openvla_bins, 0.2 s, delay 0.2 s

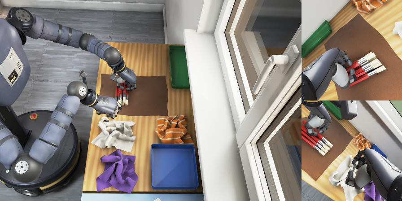R -180 56 1182, -6 59 81, 99 -9 14, 13, tips 17 27 106, 18 67 108, 6 43 74, -10 40 66, -21 39 59. L -128 -54 1350, -31 57 76, -95 -16 -27, 2, tips 17 -34 107, 18 -58 107, 7 -44 64, -10 -43 57, -22 -41 52. Base. Camera 1846, 5 -59 -80

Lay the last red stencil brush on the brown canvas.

128 128 128 128 128 128 35 128 128 128 128 128 128 128 128 128 128 128 128 128 128 128 128 128 128 128 127 127 0 128 128 128 128 128 128 128 128 128 128 128 128 128 128 128 128 128 128
